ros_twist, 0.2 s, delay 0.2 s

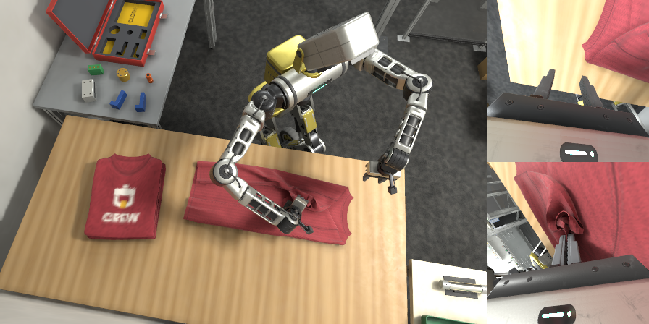R 389 -259 821, -23 65 -72, 25 -68 -69, 3. L 492 0 913, 0 0 -100, -70 -71 0, 49. Base. Camera 517 -652 2104, -29 22 -93, 58 82 1

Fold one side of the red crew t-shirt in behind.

right_twist: {linear: {x: 0.000, y: 0.000, z: 0.000}, angular: {x: 0.00, y: 0.00, z: 0.00}}
right_gripper: {position: 0.004}
left_twist: {linear: {x: 0.000, y: 0.000, z: 0.000}, angular: {x: 0.00, y: 0.00, z: 0.00}}
left_gripper: {position: 0.049}
cmd_vel: {linear: {x: 0.000, y: 0.000}, angular: {z: 0.00}}
